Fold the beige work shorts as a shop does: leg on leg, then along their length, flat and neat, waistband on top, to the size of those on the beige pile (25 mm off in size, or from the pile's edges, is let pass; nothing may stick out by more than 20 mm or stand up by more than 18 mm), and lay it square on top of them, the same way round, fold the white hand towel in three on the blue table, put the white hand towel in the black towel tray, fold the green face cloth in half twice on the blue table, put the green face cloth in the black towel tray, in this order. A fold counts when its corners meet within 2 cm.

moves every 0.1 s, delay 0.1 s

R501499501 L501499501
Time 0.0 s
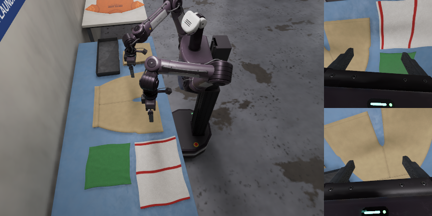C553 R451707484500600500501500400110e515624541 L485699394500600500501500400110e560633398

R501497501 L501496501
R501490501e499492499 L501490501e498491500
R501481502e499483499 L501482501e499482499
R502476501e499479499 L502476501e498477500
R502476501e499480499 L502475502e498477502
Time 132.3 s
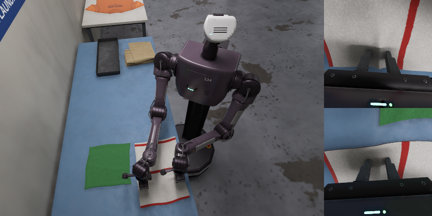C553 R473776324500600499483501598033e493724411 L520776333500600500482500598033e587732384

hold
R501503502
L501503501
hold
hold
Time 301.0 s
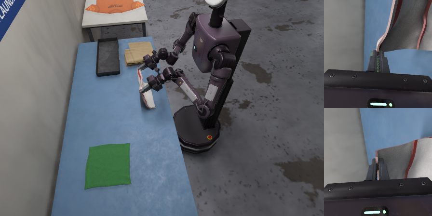C553 R453729512417554485553584510004e533730586 L464725454418554480552584513003e564727418

R491481498e473489494 L492481498501500499500e478484488
R492481498e468483500 L492481498e483485490
R492481499500500499500e469479504 L492481499500500499500e487490495
R492481499e474480504 L492480500500500499500e491495500
R492481499501500499500e481485502 L493480499
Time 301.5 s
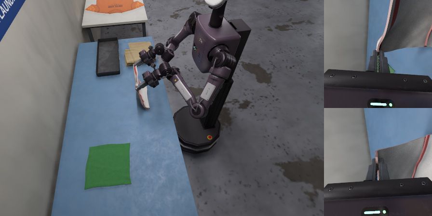C553 R448719511418555485554584510004e518722585 L458715453419555480554583514003e553718412

R493481498e489492500 L493481499501500499500
R493481498500500499500e494497495 L493482499
R493482498e497501491 L492483499
R492482498500500499500e498503489 L492483499500500500500
R492483498e496502488 L492483499500500499500
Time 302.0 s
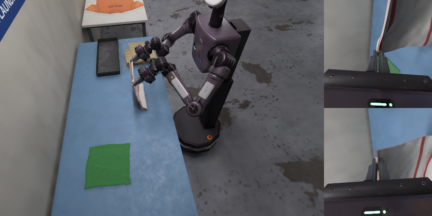C553 R443710511419556485555583510004e511716585 L454706452420557480555582514003e547716414

R493484498e495501487 L492483498
R493484498e495500486 L492484499
R493484498 L493484499
R493484498 L493484499
R492484498 L492485499
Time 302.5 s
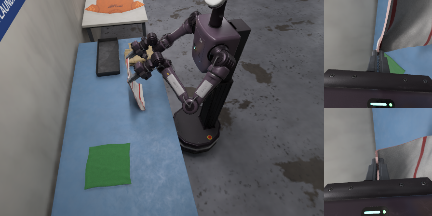C553 R437701509419557485556582511004e507715580 L448697451421558480556582514003e541713417

R492486498 L492486498
R493486499 L493486499
R494486499 L493486499
R494486499 L494486499
R494487498 L494487499
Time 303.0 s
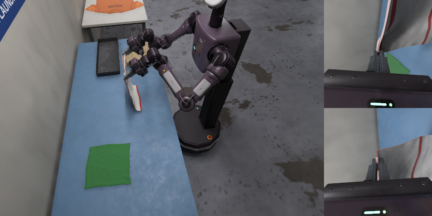C553 R432693509419557485556582511004e504713575 L443690450421557480556582514003e535711420

R494488498 L494488499
R494488498 L494488499
R494489499 L495489499
R495490500 L495490499
R496490499 L495490499
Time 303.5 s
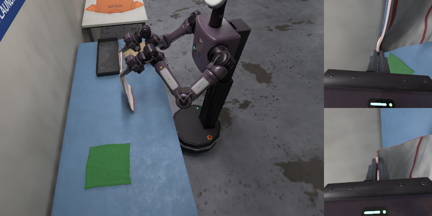C553 R428688508419557485556582511004e502711570 L439684449421558480556582514003e531708424

R496490499 L496490499
R496491499 L496491500
R497492499 L497492500
R497492499 L497493499
R498493500 L498494499
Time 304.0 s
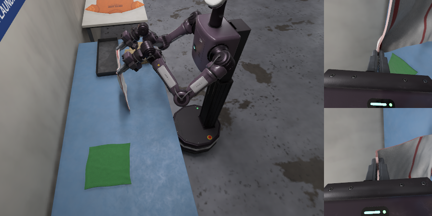C553 R425683507419557485556582511004e500709567 L435679449421557480556582514003e528706426

L500496500
hold
hold
hold
hold
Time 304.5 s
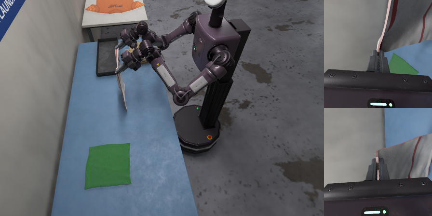C553 R423681507419557485556582511004e499708566 L434678448421557480556582514003e527706427

hold
hold
hold
hold
hold
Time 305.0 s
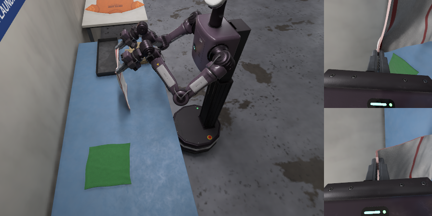C553 R424681507419557485556582511004e499709566 L434678448421557480556582514003e527706427

hold
L502498501
R502498499
hold
R502499500
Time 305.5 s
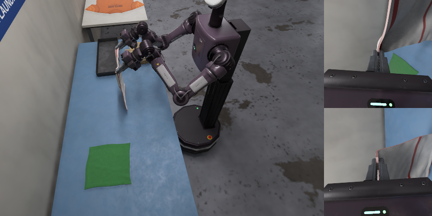C553 R424681507419557485556582511004e499708566 L434677448421557480556582514003e527705427

hold
hold
hold
hold
hold
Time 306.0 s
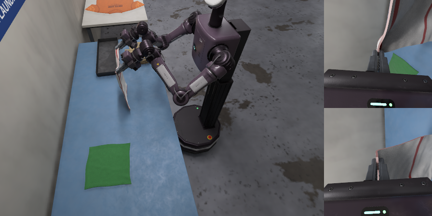C553 R424681507419557485556582511004e499708566 L434677448421557480556582514003e527705427

hold
hold
hold
hold
hold
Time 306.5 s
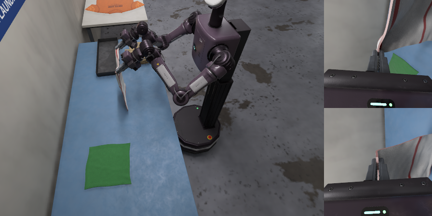C553 R424681507419557485556582511004e499708566 L434677448421557480556582514003e527705427

hold
hold
hold
hold
hold
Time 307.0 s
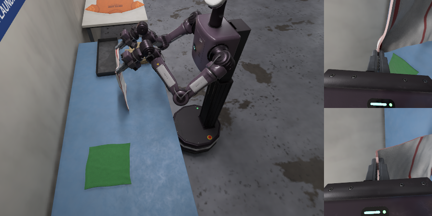C553 R424681507419557485556582511004e499708566 L434677448421557480556582514003e527705427

hold
hold
hold
hold
hold
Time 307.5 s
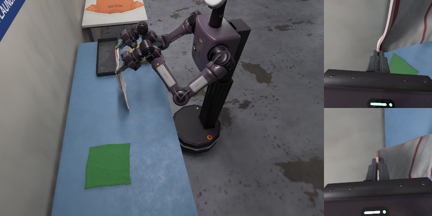C553 R424681507419557485556582511004e499708566 L434677448421557480556582514003e527705427

hold
hold
hold
R496499499 L497499499
R491499499 L492500499
R490499498 L489501499
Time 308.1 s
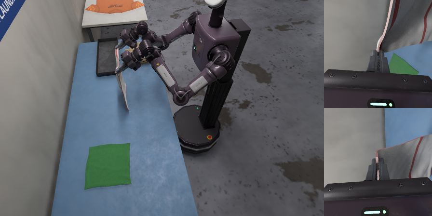C553 R423681507419557485556582511004e499709565 L434677448421557480556582514003e527706428

R489499498 L489501498
R489499498 L489501498
R488500498500500500500 L489502498
R488500498 L489503498500501500500
R487500497 L488503498
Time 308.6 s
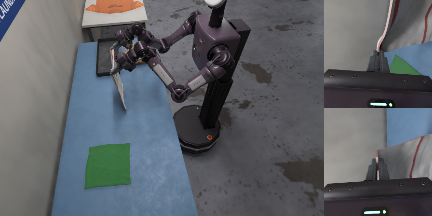C553 R416681506419557485556582511004e500710557 L427678447421558480556582514003e525707435

R485500497 L485503497
R485501497499500500500e504498474 L484503497
R489502497 L489504498
R495503498 L495505499
R505504501 L505505501
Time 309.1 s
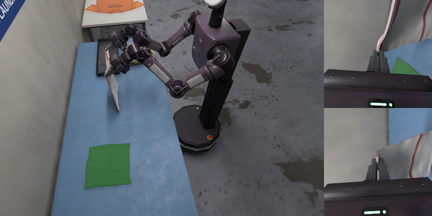C553 R408683504420558484557582510004e502709547 L419681446421558481556582514003e523708444

R514506503 L514505503
R519506504 L518507503
R520507504 L519507504
R518506504 L519507503
R517507503 L518506503
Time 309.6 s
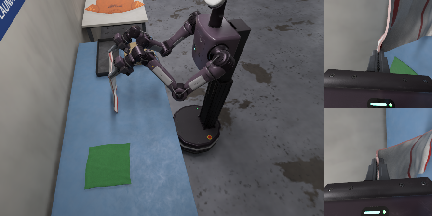C553 R413686505419557485556582510004e504713553 L424685447420557481556582513003e527712440

R517506503 L517506503
R517506503 L517507503
R517507503 L516507503
R516508503 L516507503
R515508503 L515509503
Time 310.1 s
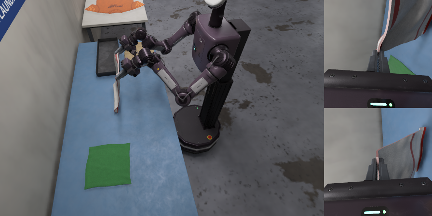C553 R421690506419557485556582510004e505715563 L432689448420557481556582514003e532714432

R514509503 L514509503
R513509503 L513509503
R513509502 L513510502
R513510502 L513510502
R512510502 L512509502
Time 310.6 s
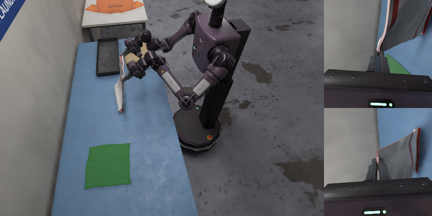C553 R428696508419557485556582510004e507717570 L439694449420557481556582514003e538716426

R512509502 L512509502
R511509502e503502505 L511509503
R511509501 L510509503
R510508501 L510509502
R509508502 L509509501
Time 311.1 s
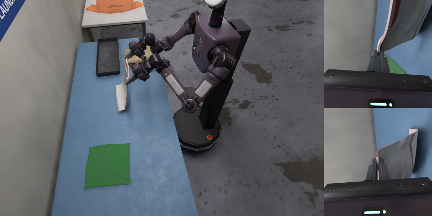C553 R435702509419557484556582510004e509718576 L446701451420557481556582514003e542718422

R508508502 L508508502
R506505501 L506504502
hold
hold
hold
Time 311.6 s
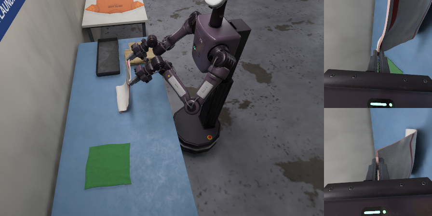C553 R437706510420557485556582510004e511718579 L449704451420557481556582514003e545719420

hold
hold
hold
hold
hold
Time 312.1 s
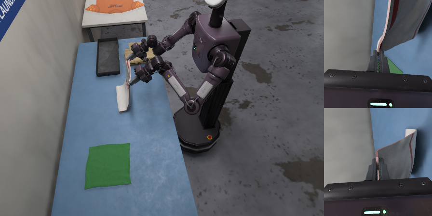C553 R437706509420557485557582510004e511718579 L448704451420558481556582514003e545719420

hold
hold
hold
hold
hold
R503496500 L502497501
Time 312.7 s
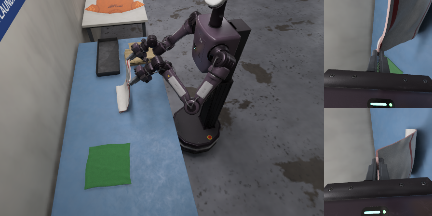C553 R437706509420557485557582510004e511718579 L448704451420558481556582514003e545719420

R504494500 L503494501
R505492500 L505492501
R505491500 L506491501
R506490501501499500500 L506490502
R507490501 L506490502
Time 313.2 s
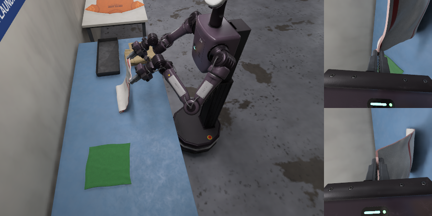C553 R439702510420557485556582510004e508715582 L450701451420557481556582514003e544716417

R507488501500500500500 L506489502
R507487501 L507488502
R507488501 L508487502
R508487501e492489502 L508487502
R508487501e492488502 L508488502
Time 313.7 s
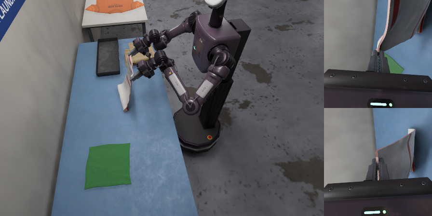C553 R442696510420558485557582511004e504709585 L453695452420558481556582514003e541710411

R508487501 L508488501
R508488501 L508487502499500500500
R508488501 L508488502
R508488502 L508488501e494489496
R508488502 L507488502e494491497
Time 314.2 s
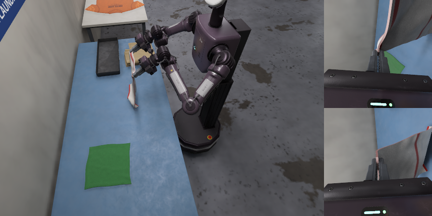C553 R445690511420558485556582511004e500702588 L457689453421557480556582513003e539704407

R507488501 L506488502
R506489501 L506489501
R505490501 L506490501
R505491500 L505491501
R504492500 L504492501
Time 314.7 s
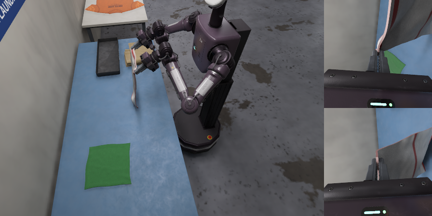C553 R448684511420558485557582511004e498699588 L459683453421557480556582513003e537699405

R504494500 L503494501
R503496500 L502496501
L502498501
hold
hold
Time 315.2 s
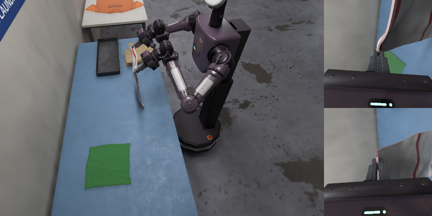C553 R449682511420558485557582511004e497697588 L460681454421557480556582513003e536697405

hold
hold
hold
hold
hold
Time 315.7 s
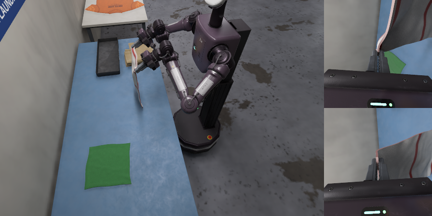C553 R449682511420558485557582511004e497697588 L460681454420557480556582513003e536697405

hold
hold
hold
hold
hold
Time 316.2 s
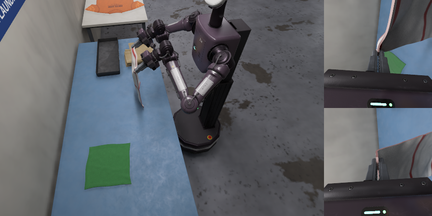C553 R449682511420558485557582511004e497697588 L460681454421557480556582513003e536697405

hold
hold
hold
hold
hold
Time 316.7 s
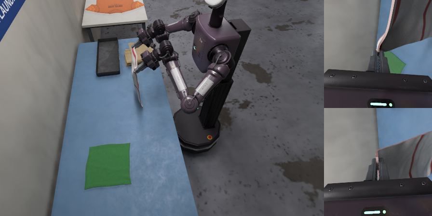C553 R449682511420558485557582511004e497697588 L460681454421557480556582513003e536697405

hold
hold
hold
hold
hold
